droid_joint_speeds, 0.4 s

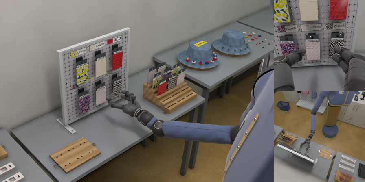R joints 0 29 -3 80 28 -3 127, 839 -698 922, 89 -46 1, -46 -88 -11, 88, tips 0 -56 177, 15 55 178, -15 55 178. Torso joints 915. Base. Camera 221 834 2076, 26 -79 -56, -94 -34 5

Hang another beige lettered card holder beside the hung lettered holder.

[-0.39, 0.18, 0.20, 0.19, -0.07, 0.00, 0.23, 0.44, 0.000, -0.005, 0.000, 0.000, 0.000, 0.000, 0.000, 0.002, 0.000, -0.001, 0.000, 0.000, 0.000]
